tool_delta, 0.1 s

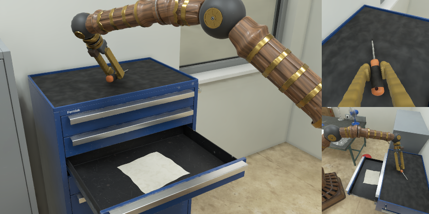R -204 461 1434, 24 76 60, 93 0 -37, 30. Camera 1472, 0 40 92, 100 -1 0

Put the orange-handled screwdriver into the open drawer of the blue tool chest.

R500522463505500494470
